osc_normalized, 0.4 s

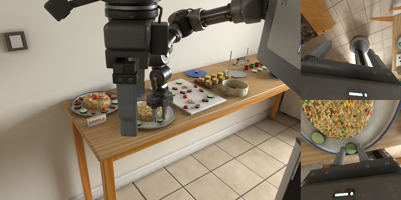R 476 -238 38, 0 0 -100, -83 -56 0, 36. L 514 370 441, 0 0 -100, 0 -100 0, 110. Camera 477 669 604, 4 -89 -46, -100 -5 1

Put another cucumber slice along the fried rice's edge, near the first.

[-0.002, -0.001, -0.065, -0.002, 0.005, 0.000, 0.07, 0.000, 0.000, 0.000, 0.000, 0.000, 0.000, -1.00]
